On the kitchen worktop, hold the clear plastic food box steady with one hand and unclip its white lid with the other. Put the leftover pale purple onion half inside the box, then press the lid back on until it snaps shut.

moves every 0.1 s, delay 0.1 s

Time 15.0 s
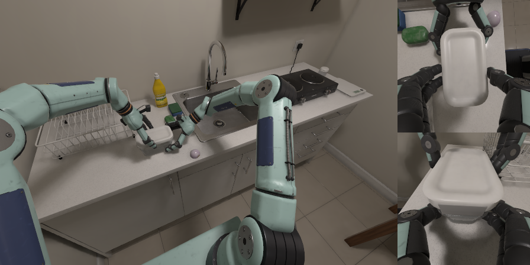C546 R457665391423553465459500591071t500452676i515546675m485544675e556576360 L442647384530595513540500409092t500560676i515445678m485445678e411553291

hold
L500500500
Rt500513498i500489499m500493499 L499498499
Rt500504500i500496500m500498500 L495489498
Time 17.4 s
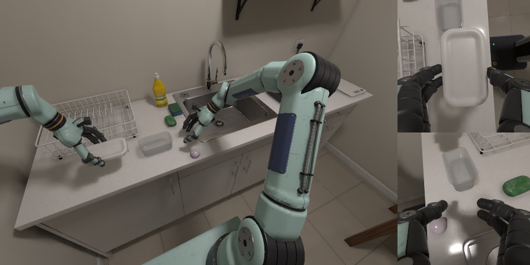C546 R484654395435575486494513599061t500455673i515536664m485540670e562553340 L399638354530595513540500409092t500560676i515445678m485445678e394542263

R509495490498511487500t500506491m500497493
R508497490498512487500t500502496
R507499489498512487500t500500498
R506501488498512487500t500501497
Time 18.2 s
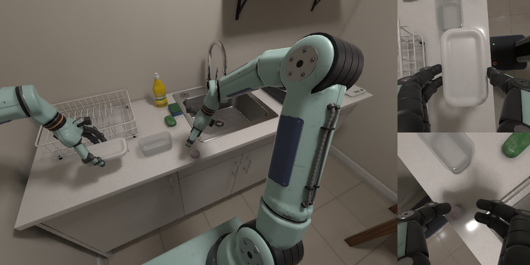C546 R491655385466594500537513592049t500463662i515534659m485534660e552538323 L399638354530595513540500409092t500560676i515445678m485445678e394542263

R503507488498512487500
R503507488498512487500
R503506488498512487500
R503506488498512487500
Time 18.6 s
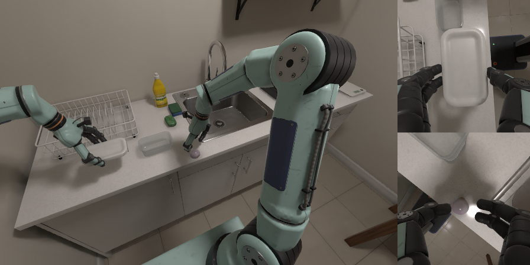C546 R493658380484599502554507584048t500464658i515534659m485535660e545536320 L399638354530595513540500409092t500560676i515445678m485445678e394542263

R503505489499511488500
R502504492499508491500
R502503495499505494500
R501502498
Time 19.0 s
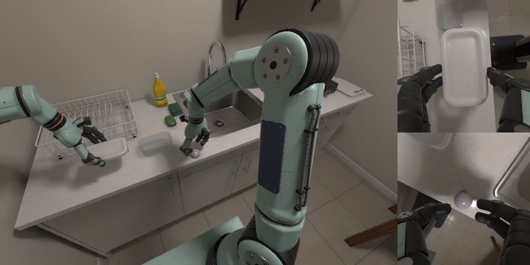C546 R495659377498600501565500576048t500464658i515534659m485535660e538535320 L399638354530595513540500409092t500560676i515445678m485445678e394542263

R500501499500501499500
R500500499
hold
R500501500
R500509500
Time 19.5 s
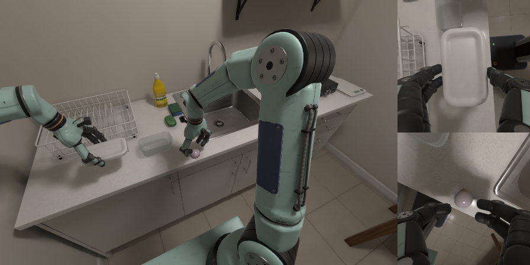C546 R495660376499600502566500575048t500464658i515534659m485535660e538535319 L399638354530595513540500409092t500560676i515445678m485445678e394542263

R500517499500500499500
R501520499500500498500
R501519500
R501516500
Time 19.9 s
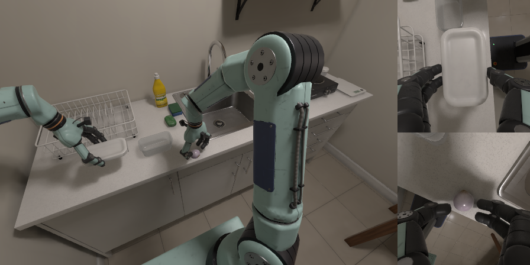C546 R495666376500600501566499575048t500464658i515534659m485535660e534537322 L399638354530595513540500409092t500560676i515445678m485445678e394542263

R500514500500500500500
R500512499
R500510500
R500506500t500500501i500500501
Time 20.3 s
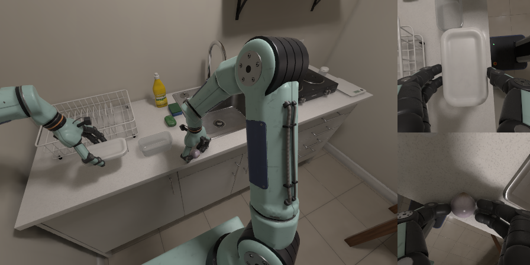C546 R495672376501600501566499575048t500464658i515534659m485535659e531539325 L399638354530595513540500409092t500560676i515445678m485445678e394542263

R500506500t500502501i500498501m500498501
Rt500505501i500495501m500495501
hold
hold
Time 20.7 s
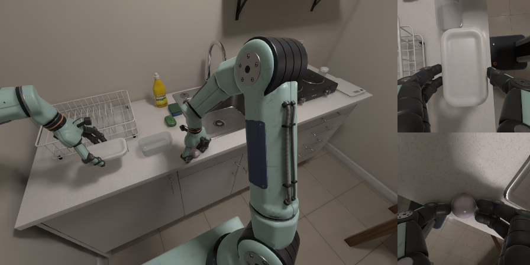C546 R495672376500600501566499575045t500465657i515533659m485532659e531539326 L399638354530595513540500409092t500560676i515445678m485445678e394542263

R501506500t500498501i500501501m500496501
Rm500496501
Rt500501501i500500501m500500501
Rt500504500i500499500m500499500
Rt500507500i500498500m500498500
Rt500507499i500496499m500497499
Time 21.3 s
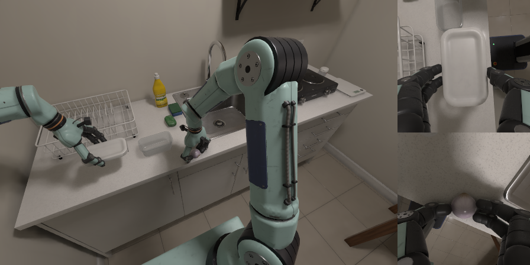C546 R495672376500600501566499575043t500465658i515533659m485530659e531539326 L399638354530595513540500409092t500560676i515445678m485445678e394542263

Rm500496499
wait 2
R499495500500502500500
R497483501501504500500
R494468501502506501500t500506498i500495499
R493459501503507502500t500504499i500496500m500497500
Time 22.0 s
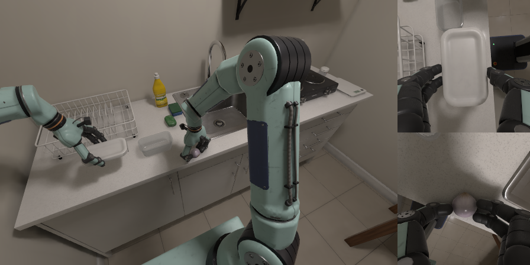C546 R494667376500600502569499573036t500471657i515530659m485527659e534536321 L399638354530595513540500409092t500560676i515445678m485445678e394542263

R491457502503508502500t500503500i500497500m500497500
R488461503502508502500t500498502i500501502m500501502
R490477502501505501500t500500502i500498501m500498501
Rt500503501i500496501m500496501
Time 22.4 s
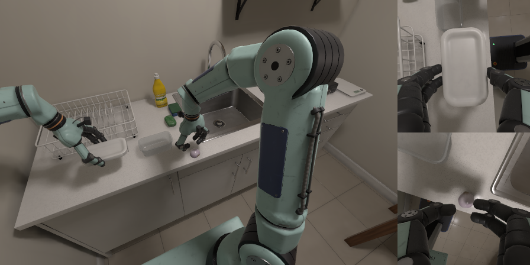C546 R490652377497600506576498565031t500473657i515528659m485525659e538533315 L399638354530595513540500409092t500560676i515445678m485445678e394542263

hold
Rt500504500i500495500m500495500
Rt500503500i500495500m500495500
Rt500503500i500495500m500495500
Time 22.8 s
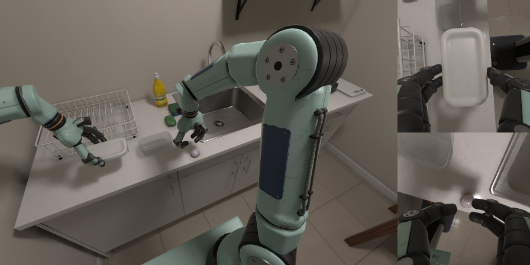C546 R489650377497600506577498564024t500476658i515524660m485521660e538533314 L399638354530595513540500409092t500560676i515445678m485445678e394542263

R500500500t500503500i500495500m500495500
Rt500503500i500495500m500495500
Rt500503500i500495500m500495500
Rt500504500i500495500m500495500
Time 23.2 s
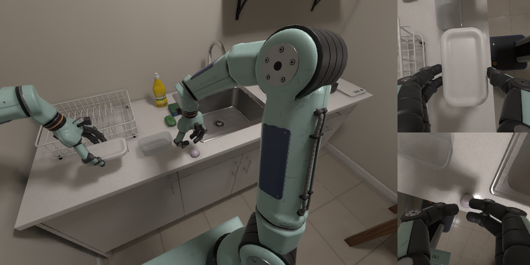C546 R489650377497600506577498564014t500480659i515517660m485515660e538533314 L399638354530595513540500409092t500560676i515445678m485445678e394542263

Rt500504500i500495500m500495500
Rt500504500i500495500m500495500
Rt500504500i500495500m500495500
Rt500501500i500502500m500503500
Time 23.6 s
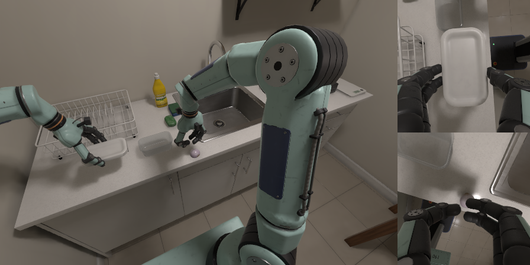C546 R489650377497600506577498564005t500483659i515512660m485510660e538533314 L399638354530595513540500409092t500560676i515445678m485445678e394542263

R502505500500498500500t500496500i500507500m500509500
R506512499499495499500t500492500i500511500m500513500
R509518499498493499500t500489500i500512500m500513500
R511522499497491499500t500488501i500512500m500513500
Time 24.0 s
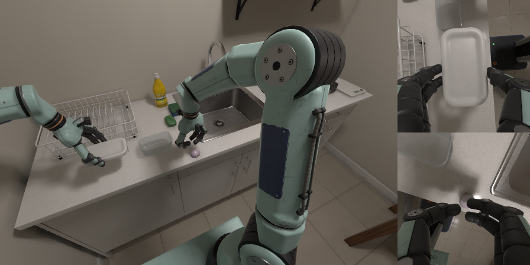C546 R490652377498600505575498567012t500481659i515517660m485516660e537533315 L399638354530595513540500409092t500560676i515445678m485445678e394542263

R510521499497492499500t500489500i500512500m500512500
R508516499498494500500t500489501i500511501m500512501
R504508499499496500500t500493500
hold
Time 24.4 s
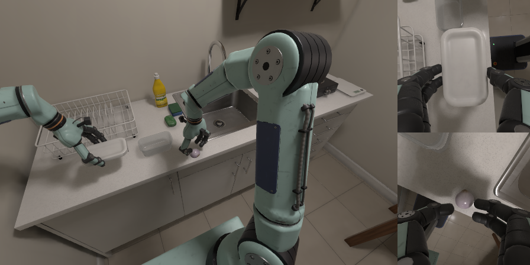C546 R495661376498600501566500575043t500466659i515532660m485532660e537536320 L399638354530595513540500409092t500560676i515445678m485445678e394542263

R500500500
hold
Rt500500499i500500499m500500499
R501507500500500499500
R501517500
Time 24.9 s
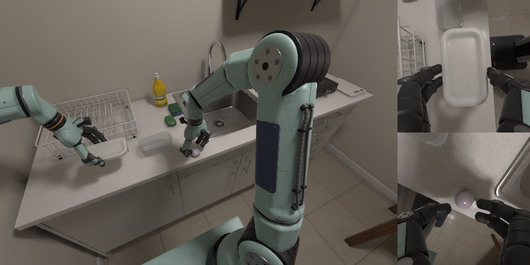C546 R495662377499600501565500576048t500464659i515534660m485535660e536536321 L399638354530595513540500409092t500560676i515445678m485445678e394542263

R500521501500500499500
R500519501500500499500
R501515500
R501513500
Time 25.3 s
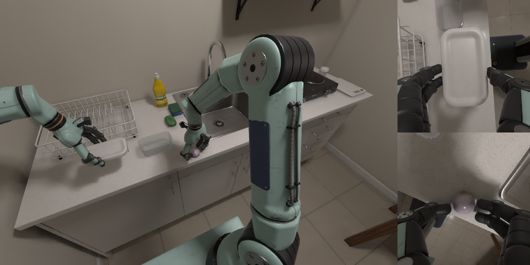C546 R495670377501600501565499576048t500464658i515534660m485535660e532539325 L399638354530595513540500409092t500560676i515445678m485445678e394542263

R500509500
hold
Rt500502501i500498501m500498501
Rt500505501i500495501m500495501
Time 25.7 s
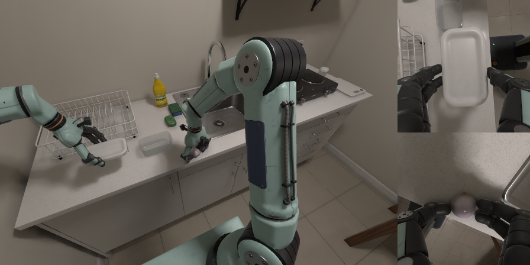C546 R495672377500600501565499576048t500464658i515534659m485534659e531539326 L399638354530595513540500409092t500560676i515445678m485445678e394542263

hold
Rt500499501i500500501m500496501
Rm500495500
Rm500495500
Rm500495500
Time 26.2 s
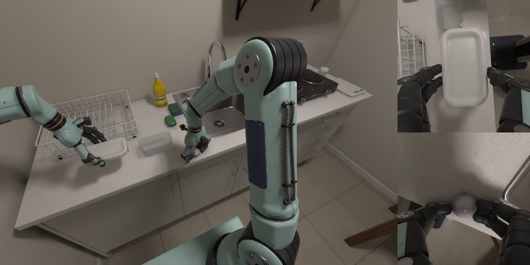C546 R495672377500600501565499576043t500465658i515532660m485529660e531539326 L399638354530595513540500409092t500560676i515445678m485445678e394542263

Rt500502500i500501500m500501500
Rt500505499i500499499m500500499
Rt500507498i500497499m500498499
Rt500506499
Rt500506499i500495499m500495499
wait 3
R500502500
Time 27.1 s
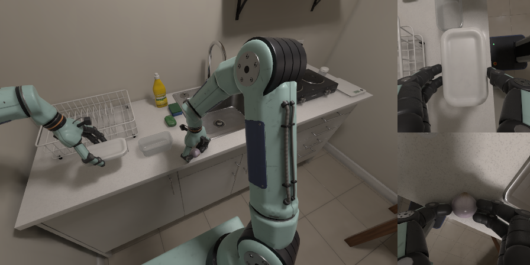C546 R495672377500600501565499576043t500466658i515533659m485530659e531539326 L399638354530595513540500409092t500560676i515445678m485445678e394542263

hold
R500501500
R500500500
R500499500
R500498500
R500496500
R500494500
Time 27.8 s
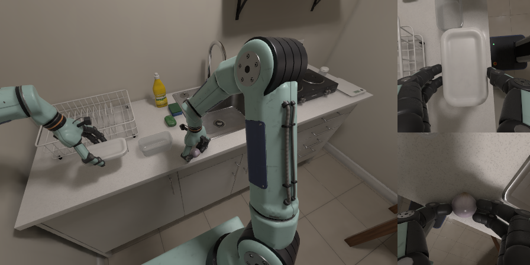C546 R495671377500600501565499576042t500466659i515533660m485529660e531539325 L399638354530595513540500409092t500560676i515445678m485445678e394542263

R500492500t500507498i500494499
R500492500m500497499
R500492500i500495499m500497500
Rt500502500
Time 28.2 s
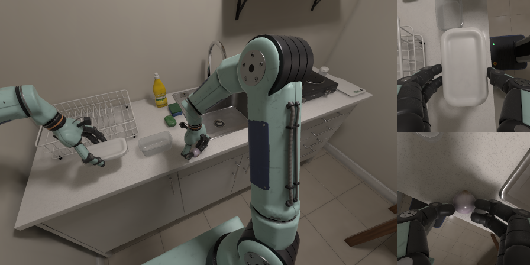C546 R495668377500600501565499576032t500472657i515529659m485525658e532538324 L399638354530595513540500409092t500560676i515445678m485445678e394542263

Rt500502500i500498500
R500500500t500503500i500498500m500498500
Rt500500501i500499501m500499501
Rt500503501i500497501m500497501
Rt500503501i500497501m500497501
Rt500500501i500500501m500496501
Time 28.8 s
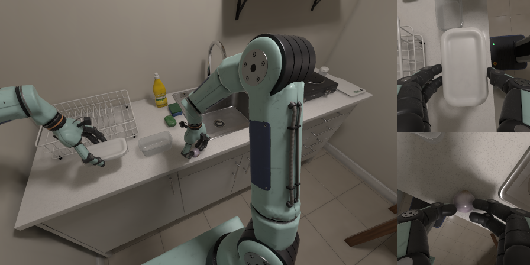C546 R495667377500600501565499576026t500475658i515525660m485521659e533537323 L399638354530595513540500409092t500560676i515445678m485445678e394542263

R500499500500499500500t500496500i500502500m500506500
R500495501500495500500t500491500i500506500m500511500
R500490502500491500500t500489500i500509500m500514500
R500487502500487500500t500492501i500508501m500510501
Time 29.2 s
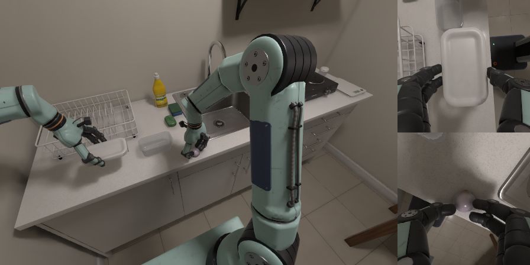C546 R495666377500600501561499579036t500470659i515529660m485527660e534537322 L399638354530595513540500409092t500560676i515445678m485445678e394542263

R499487502500481500500m500506501
R499492501500474499500
R500497501499469499500
R500500501499464499500
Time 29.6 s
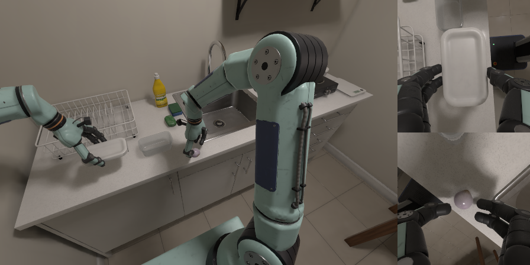C546 R495661378500600501539499592048t500463659i515535661m485534661e537536322 L399638354530595513540500409092t500560676i515445678m485445678e394542263

R500500500500460500500
R500500499500458500500
R500500500500459500500
R500500500499462500500
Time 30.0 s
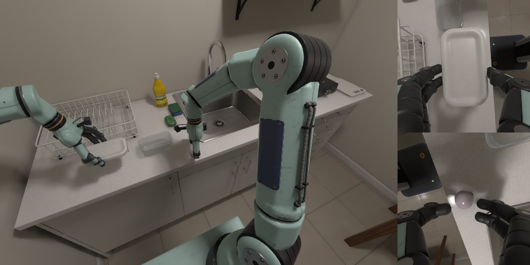C546 R495661378500600501474499597049t500463660i515535661m485535661e541538324 L399638354530595513540500409092t500560676i515445678m485445678e394542263

R500500500499467499500
R500500500500474500500
R500500500500481500500
R500500500500487500500
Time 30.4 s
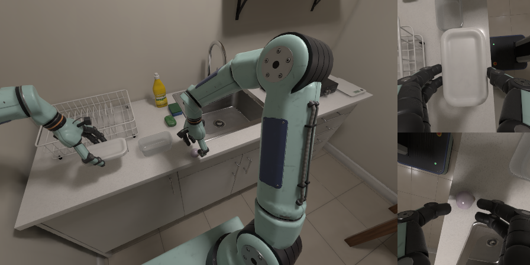C546 R495661378500600501437500578049t500463660i515535661m485535661e542538325 L399638354530595513540500409092t500560676i515445678m485445678e394542263

R500500500500493500500
R500500500500497500500
hold
hold
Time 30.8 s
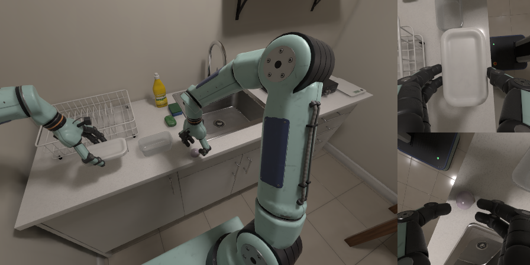C546 R495661378500600501427500569049t500463660i515535661m485535661e543538325 L399638354530595513540500409092t500560676i515445678m485445678e394542263

R499510500
R499519500500500501500
R500521501
R500517501
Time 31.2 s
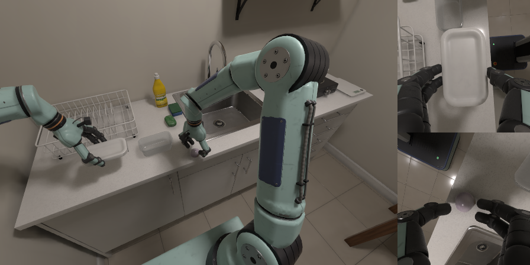C546 R494667378500600501427499569049t500463660i515535661m485535661e541540328 L399638354530595513540500409092t500560676i515445678m485445678e394542263

R500515500
R500513499
R501508500
Rt500502500i500498500m500499500
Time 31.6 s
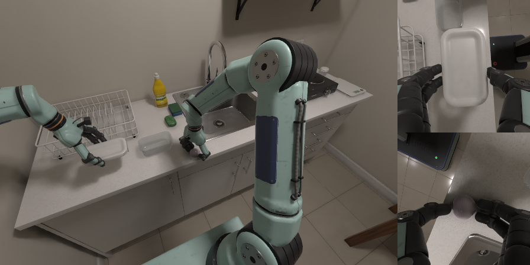C546 R494672378500600501427499569048t500464659i515535660m485535660e540542331 L399638354530595513540500409092t500560676i515445678m485445678e394542263

Rt500505500i500495500m500495500
hold
R501504499i500495500m500495500
Rt500501500i500500501m500495500
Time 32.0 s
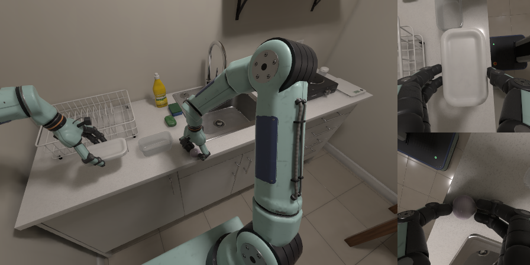C546 R494672379499600501427499569042t500467658i515532660m485531660e540542331 L399638354530595513540500409092t500560676i515445678m485445678e394542263

Rm500499500
Rt500503500i500498500m500498500
Rt500505499i500497499m500497499
Rt500506499i500496499m500496499
hold
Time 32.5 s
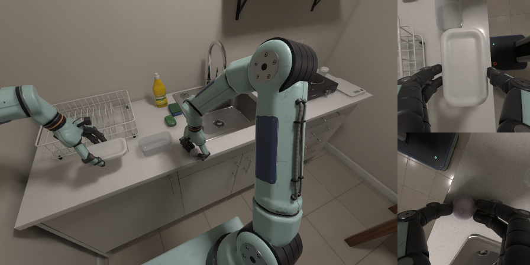C546 R494672378499600501427499569040t500468658i515531660m485531660e540542331 L399638354530595513540500409092t500560676i515445678m485445678e394542263

hold
R501503500
R501501500
R501499500
R500497500
R500494500
R500491500
R500490500
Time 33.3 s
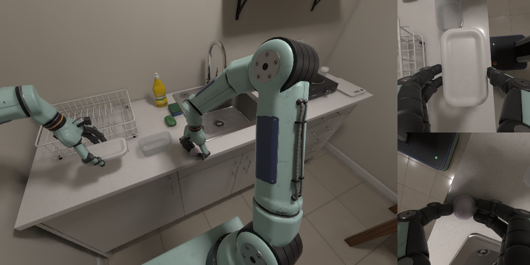C546 R494671378500600501427499569040t500469658i515532660m485531660e540541330 L399638354530595513540500409092t500560676i515445678m485445678e394542263

R500492500
R500495500
hold
hold
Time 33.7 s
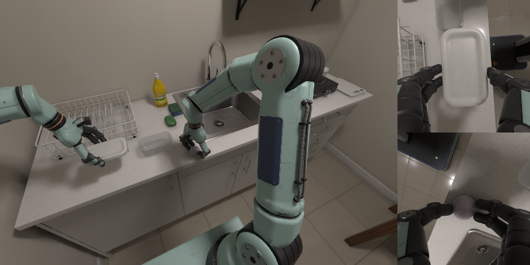C546 R495667378500600501427499569040t500469658i515532660m485531660e541540328 L399638354530595513540500409092t500560676i515445678m485445678e394542263

hold
R499496501500504501500
R497492502500508501500
R495488503500512501500
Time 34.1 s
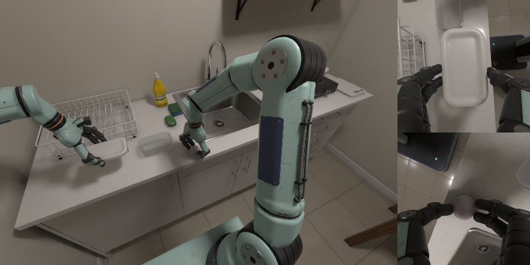C546 R494666379499600501431498573040t500469658i515532660m485531660e542540328 L399638354530595513540500409092t500560676i515445678m485445678e394542263

R494486504500516502500
R494485505500517502500
R494484505500517502500
R493484504500518502500
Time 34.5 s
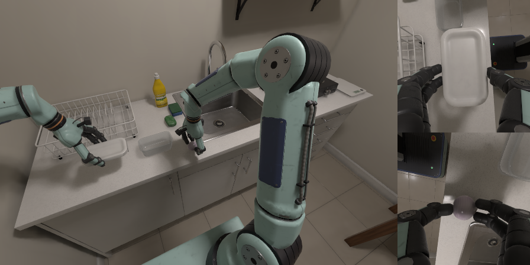C546 R491659381496600502451497587040t500469658i515532660m485531660e542538325 L399638354530595513540500409092t500560676i515445678m485445678e394542263

R493484504500518502500
R493484505500517502500
R493485505500517502500
R492486504501518501500
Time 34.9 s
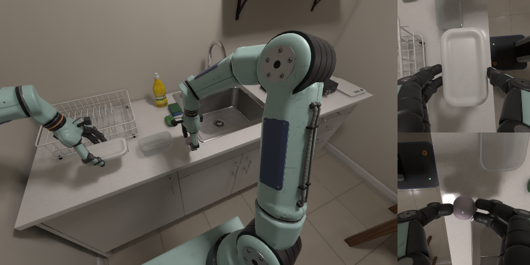C546 R488653383494600503476496597040t500469658i515532660m485531660e541537323 L399638354530595513540500409092t500560676i515445678m485445678e394542263

R490488504501518501500
R488489503500517502500
R487491503500517502500
R486493503500517502500i500495498m500494498
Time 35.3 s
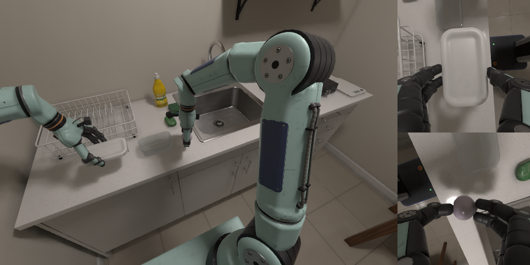C546 R483648384493600505503495600040t500469658i515532660m485531660e539536321 L399638354530595513540500409092t500560676i515445678m485445678e394542263

R484495502500517502500
R482497502501518502500
R480498502501518502500
R480499501501517502500
